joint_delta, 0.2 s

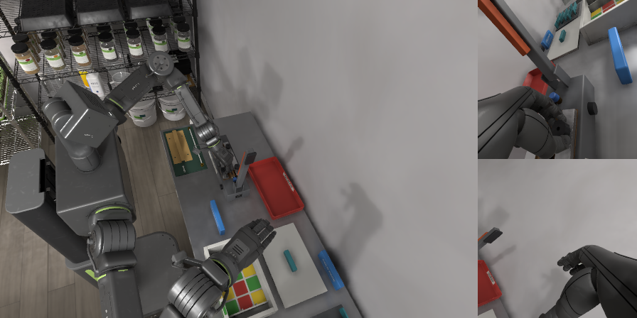R joints 148 96 -93 114 112 -75 0, 381 -370 1343, 44 23 -87, 76 41 50, 81, tips 13 -10 103, 18 89 104, 3 90 105, -11 90 102, -24 88 86. L joints 112 36 -139 112 66 -17 39, 487 90 935, -1 0 -100, -61 79 0, 16, tips 12 -25 104, 20 -53 105, 4 -55 105, -8 -35 47, -18 -35 43. Torso joints 758. Base. Camera 232 -575 1978, 26 54 -80, 93 -35 7

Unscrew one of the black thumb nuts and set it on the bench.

R500501500500500500500500 L423549608540340340703485t503480493i498511496m500512495r499499500l500500500 B500500500
